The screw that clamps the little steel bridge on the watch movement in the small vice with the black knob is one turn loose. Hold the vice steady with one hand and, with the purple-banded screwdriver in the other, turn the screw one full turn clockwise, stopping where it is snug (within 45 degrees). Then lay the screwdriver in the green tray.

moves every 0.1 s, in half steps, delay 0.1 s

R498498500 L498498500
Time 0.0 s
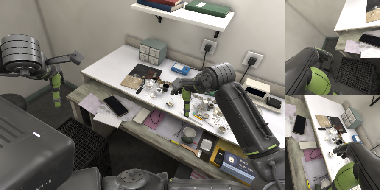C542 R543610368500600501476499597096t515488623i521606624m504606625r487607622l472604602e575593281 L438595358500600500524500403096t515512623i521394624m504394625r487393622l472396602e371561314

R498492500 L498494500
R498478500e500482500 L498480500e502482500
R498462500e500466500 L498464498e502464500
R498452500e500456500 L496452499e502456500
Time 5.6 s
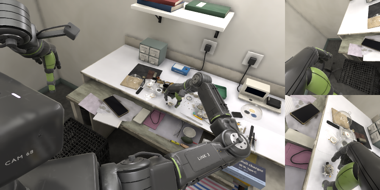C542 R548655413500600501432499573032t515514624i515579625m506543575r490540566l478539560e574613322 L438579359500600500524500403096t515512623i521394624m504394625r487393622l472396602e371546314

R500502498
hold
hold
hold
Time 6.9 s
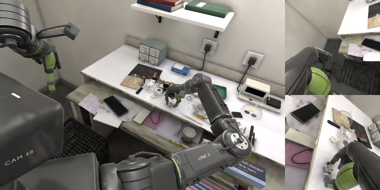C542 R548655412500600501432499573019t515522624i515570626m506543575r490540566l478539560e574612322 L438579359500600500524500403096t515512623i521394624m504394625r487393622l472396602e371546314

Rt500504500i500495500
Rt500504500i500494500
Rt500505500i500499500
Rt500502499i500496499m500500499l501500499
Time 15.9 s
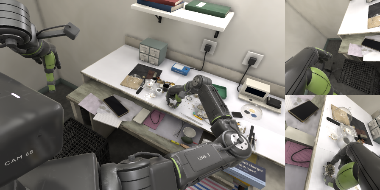C542 R550656412499600499435500576013t515527624i515566626m507544570r490541562l479540557e574613322 L438579359500600500524500403096t515512623i521394624m504394625r487393622l472396602e371546314

R497470496t500504499i500496499m500500499
R493466497
R487466496
R472474493
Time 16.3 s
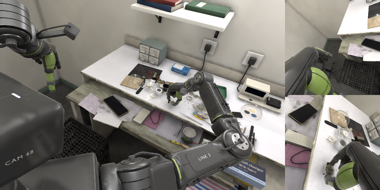C542 R549651412499600500435500576012t515527624i515566625m507544569r490541562l478540556e574612322 L438579359500600500524500403096t515512623i521394624m504394625r487393622l472396602e371546314

R456484493500502498500
R439498490500504498500
R424510489500506500500
R418518488500506500500
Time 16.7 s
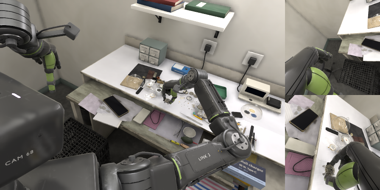C542 R540649411500600499436501577012t515527624i515566625m507544569r490541562l478540556e574612322 L438579359500600500524500403096t515512623i521394624m504394625r487393622l472396602e371546314

R416520488500506500500
R414518489500506500500
R414518489502506500500
R414520487502506500500
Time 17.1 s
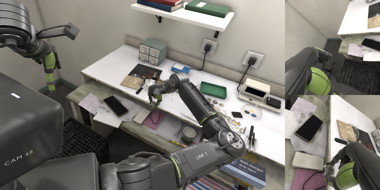C542 R522653409500600499439500579012t515527624i515566625m507544569r490541562l478540556e572616325 L438579359500600500524500403096t515512623i521394624m504394625r487393622l472396602e371546314

R416518486500506500500
R416518486500506500500
R414518489
R414520487500504500500
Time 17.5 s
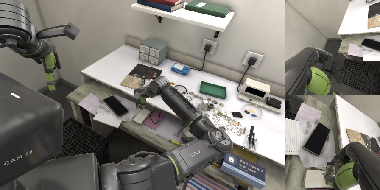C542 R502658407500600500443500582012t515527624i515566625m507544569r490541562l478540556e565625333 L438579359500600500524500403096t515512623i521394624m504394625r487393622l472396602e371546314

R416518486500506500500
R416518488500506500500e456530537
R416518488502506500500
R426522488
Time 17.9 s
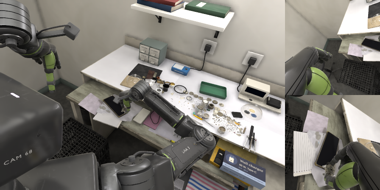C542 R486662405499600499446500584012t515527624i515566625m507544569r490541562l478540556e558631340 L438579359500600500524500403096t515512623i521394624m504394625r487393622l472396602e371546314

R437526490500504500500
R456530493
R472530493500502500500
R487532496
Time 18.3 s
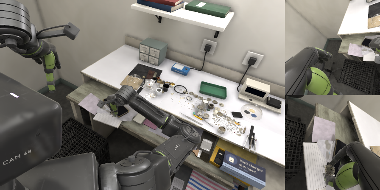C542 R471669403500600500448500586012t515527624i515566625m507544569r490541562l478540556e548638345 L438579359500600500524500403096t515512623i521394624m504394625r487393622l472396602e371545314

R496528499
R500522498
R500514498
R499508496
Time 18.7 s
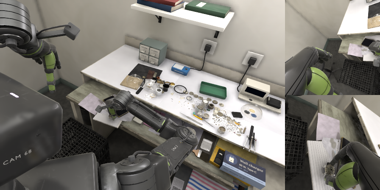C542 R471675403500600500449500586012t515527624i515566625m507544569r490541562l478540556e548640344 L438579359500600500524500403096t515512623i521394624m504394625r487393622l472396602e371545314

R499502496
hold
hold
R500498500
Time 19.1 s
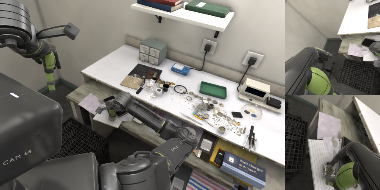C542 R471676403499600500448500586012t515527624i515566625m507544569r490541562l478540556e548641344 L438579359500600500524500403096t515512623i521394624m504394625r487393622l472396602e371545314

R500502500
R498504500
R498506498
hold
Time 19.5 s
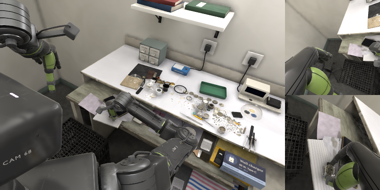C542 R471676403499600500449500586012t515527624i515565625m507544569r490541562l478540556e548641344 L438579359500600500524500403096t515512623i521394624m504394625r487393622l472396602e371545314

R500504498500500498500
hold
hold
R499498496
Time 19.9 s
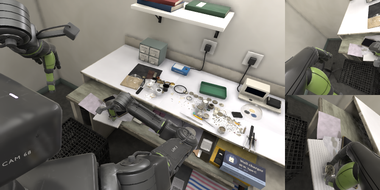C542 R471677404500600500449500586012t515527624i515565625m507544569r490541562l478540556e548641344 L438579359500600500524500403096t515512623i521394624m504394625r487393622l472396602e371545314

R499494496t500504500i500498500
Rt500501500i500499500
Rt500498500i500501500
Rt500496500i500503500
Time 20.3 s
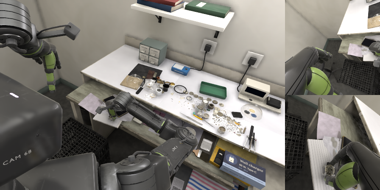C542 R471676403500600500449500586013t515527624i515566625m507544569r490541562l478540556e548641344 L438580359500600500524500403096t515512623i521394624m504394625r487393622l472396602e371546314

Rt500495500i500505500
Rt500494500i500509500m500500502r500500502l500500502
Rt500495500i500507500l500499502
Rm499500504r500500502l501499503
